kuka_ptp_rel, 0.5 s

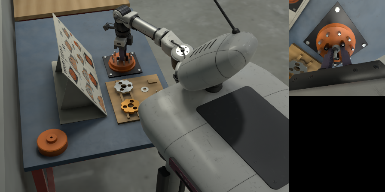R joints 37 104 -96 54 -75 93 -28, 894 -108 56, 0 1 -100, 70 -71 -1, 22. Torso joints 550. Base. Camera -440 595 1208, 62 -38 -68, -51 -86 2

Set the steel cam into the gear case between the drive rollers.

PTP_REL {A1 0.17, A2 -0.29, A3 -0.15, A4 0.46, A5 -0.22, A6 -0.46, A7 0.21}
GRIP(37.4)
